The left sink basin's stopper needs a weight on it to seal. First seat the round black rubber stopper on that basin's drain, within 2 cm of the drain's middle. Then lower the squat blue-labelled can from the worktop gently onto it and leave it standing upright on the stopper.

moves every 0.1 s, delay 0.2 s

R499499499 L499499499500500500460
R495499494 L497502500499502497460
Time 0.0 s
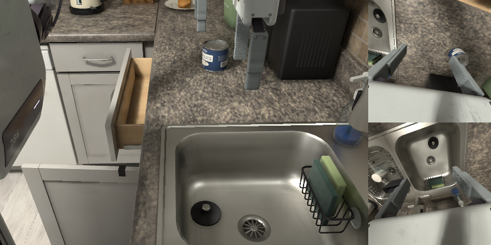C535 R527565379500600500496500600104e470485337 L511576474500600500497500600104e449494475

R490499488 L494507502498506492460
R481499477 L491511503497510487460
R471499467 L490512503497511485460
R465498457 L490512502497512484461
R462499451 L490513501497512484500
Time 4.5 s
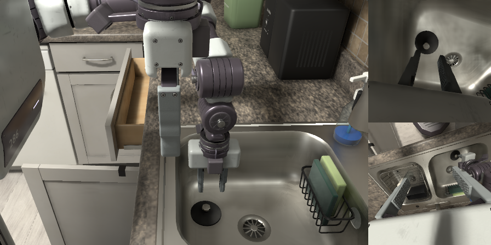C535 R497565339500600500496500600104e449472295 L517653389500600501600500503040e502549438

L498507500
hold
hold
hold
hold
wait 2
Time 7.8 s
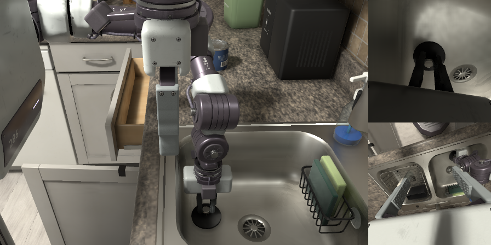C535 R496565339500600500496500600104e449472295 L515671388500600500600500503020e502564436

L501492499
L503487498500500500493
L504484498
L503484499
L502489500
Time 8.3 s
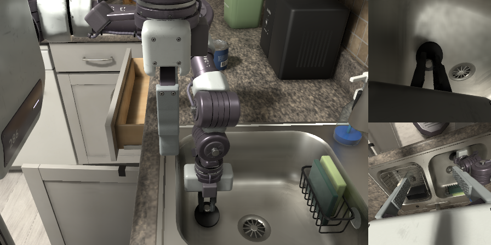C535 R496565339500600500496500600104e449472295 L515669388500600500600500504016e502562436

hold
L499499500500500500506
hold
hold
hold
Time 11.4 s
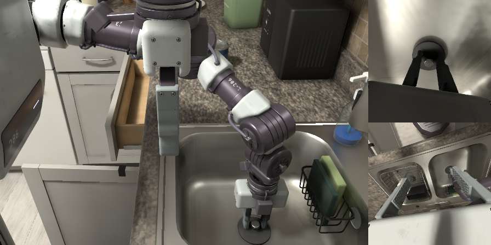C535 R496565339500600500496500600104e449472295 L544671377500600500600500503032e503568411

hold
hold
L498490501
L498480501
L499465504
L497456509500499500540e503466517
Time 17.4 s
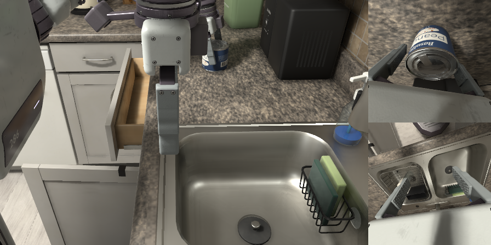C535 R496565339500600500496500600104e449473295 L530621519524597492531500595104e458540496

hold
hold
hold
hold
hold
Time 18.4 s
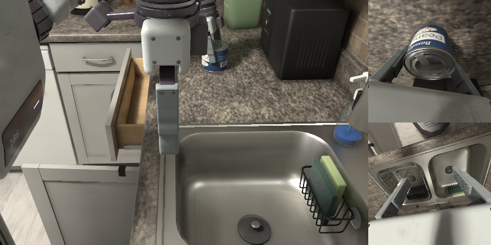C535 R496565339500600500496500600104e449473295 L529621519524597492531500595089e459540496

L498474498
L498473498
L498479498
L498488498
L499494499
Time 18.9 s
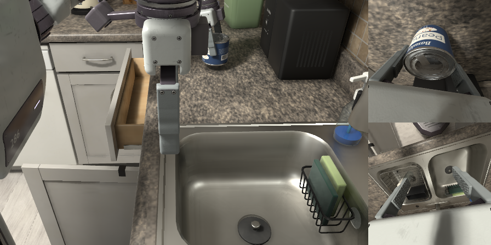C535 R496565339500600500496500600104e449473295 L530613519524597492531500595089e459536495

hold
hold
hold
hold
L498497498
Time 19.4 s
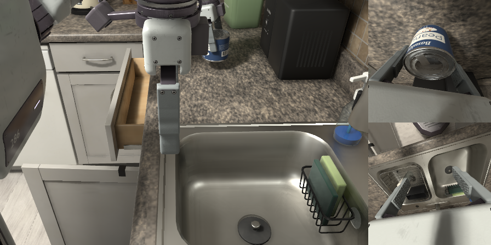C535 R496565340500600500496500600104e449473295 L530611519524597492531500595089e459535494

L499497494
L500497486
L501495472
L502494457
L503493446
L504493440
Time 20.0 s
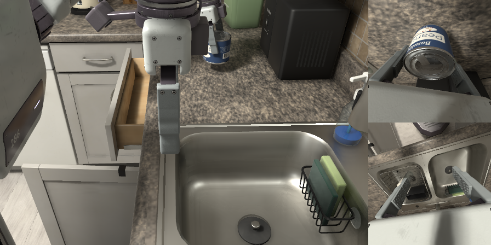C535 R496565340500600500496500600104e449473295 L530611513524597492531500595089e457535495

L504493437
L505494436e509495494
L505494437e513493491
L505493437e517492488
L505493436e521492485
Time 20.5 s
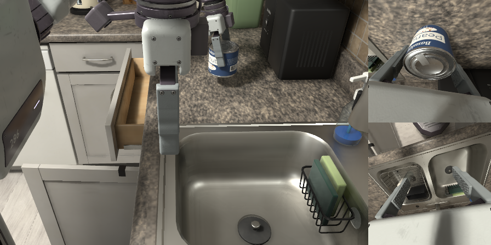C535 R496565339500600500497500600104e449473295 L533609484524597492531500595089e456534496

L505493437e524492482
L505493437e526491479
L505494438e528491476
L505495438e530492473
L505496438e531492469
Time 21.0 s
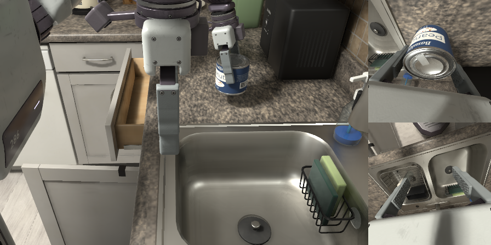C535 R496565339500600500496500600104e449473295 L536607454524597492531500595089e465530489

L505498437500500499500e531493466
L505501438e532495462
L504504438e532499460
L504507439e531501457
L504513439e530505455
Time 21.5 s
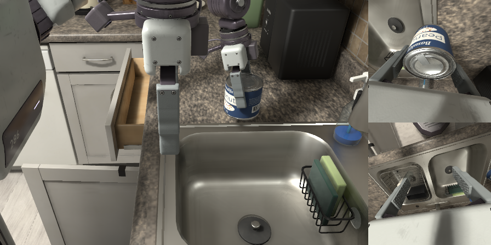C535 R496565339500600500496500600104e449473295 L540607424525597492531500595089e480527474

L504518442e528509455
L504525446e526515456
L504531450e524520456
L503538455e521526459
L503544460e518531461
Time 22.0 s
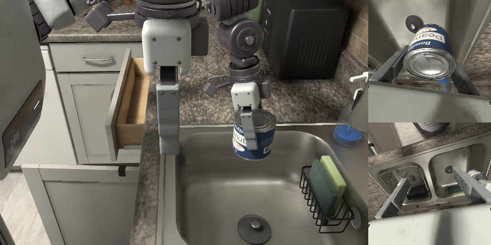C535 R496565339500600500496500600104e449473295 L542617396525597492531500595089e494530453

L502546466e515534464
L502545472e511532469
L501541479
L500537486
L499529492
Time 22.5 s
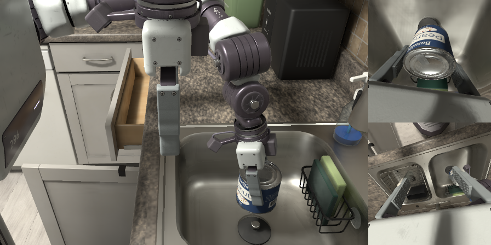C535 R496565339500600500496500600104e449473295 L544639377524597492531500595089e503544434

L499522498
L500514500
L499508501
L499504500
L499502500
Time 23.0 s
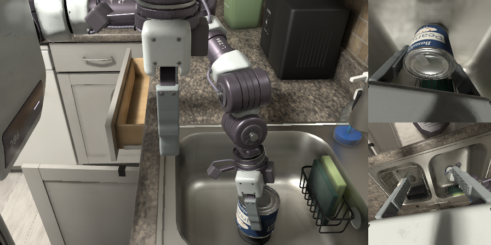C535 R496565339500600500496500600104e449473295 L545652374525597492531500595089e504555429

L498501500
hold
hold
L499498501
hold
hold
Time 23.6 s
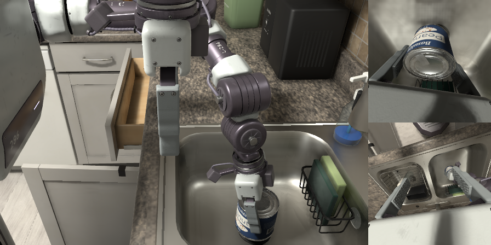C535 R496565339500600500496500600104e449473295 L545654374525597492531500595089e504556428

hold
hold
hold
L499497501
L499497502
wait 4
L498499501
L498500501
L498500501
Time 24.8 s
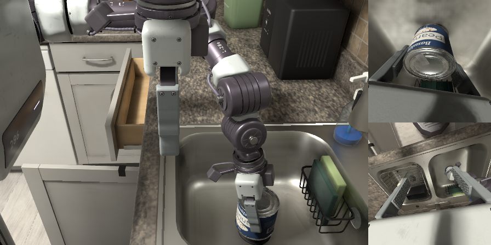C535 R496565339500600500496500600104e449473295 L545654375525597492531500595089e504557429

L499501500
L499497500
hold
hold
hold
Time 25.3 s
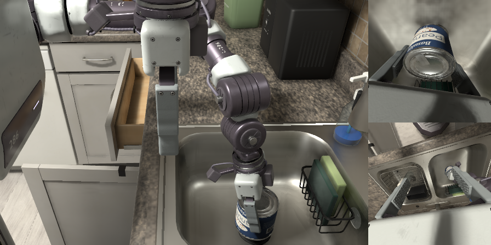C535 R496565339500600500496500600104e449473295 L544654375525597492531500595089e504557429

hold
hold
L500497501
L501497501
L501497501
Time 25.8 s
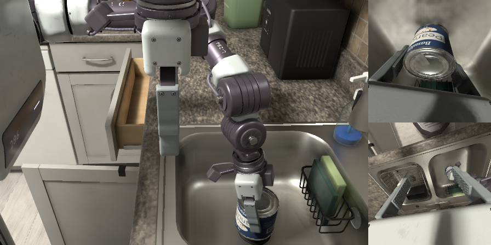C535 R496565339500600500496500600104e449473295 L545654375525597492531500595089e504557429

L501497501
L500498501
L499500501
hold
hold
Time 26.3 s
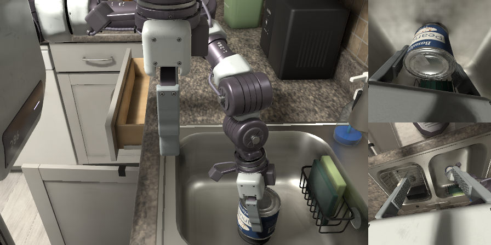C535 R496565339500600500496500600104e449473295 L546654375525597492531500595089e504557429

hold
hold
hold
L499498500
hold
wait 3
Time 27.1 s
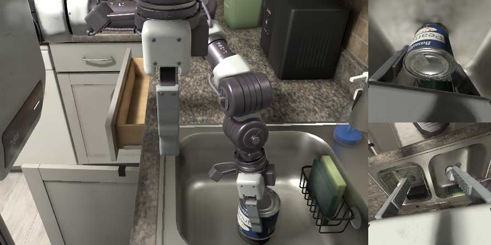C535 R496565339500600500496500600104e449473295 L546654375525597492531500595089e504557429

hold
hold
hold
L499499500500500500511
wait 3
L498498501500500500504
L498493501
L497484501
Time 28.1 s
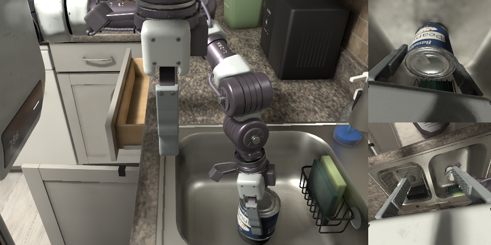C535 R496565339500600500496500600104e449473295 L546654375525597492531500595100e504557429

L495471501
L493459502
L493449503e497466508
L493444503e495461508
L492444502
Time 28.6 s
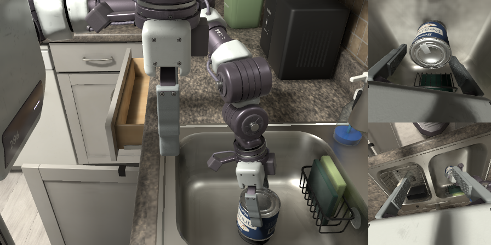C535 R496565339500600500496500600104e449473295 L544645375525597492531500595104e504551431

L492450502
L494462502
L496475502
L498487501
hold
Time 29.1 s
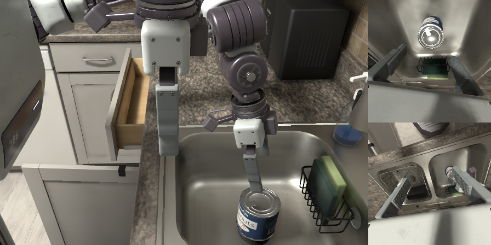C535 R496565339500600500496500600104e449473295 L541620376525597492531500595104e501534435

hold
hold
hold
hold
hold
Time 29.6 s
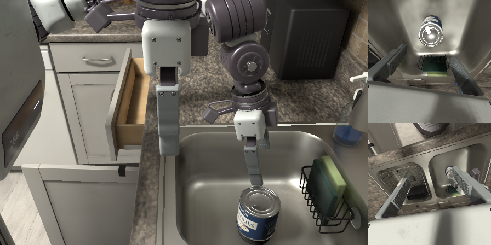C535 R496565339500600500496500600104e449473295 L541617376524597492531500595104e500532435

hold
hold
hold
hold
hold
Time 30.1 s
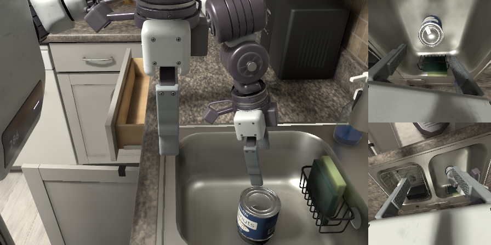C535 R496565339500600500496500600104e449473295 L541617376524597492531500595104e500532435

done
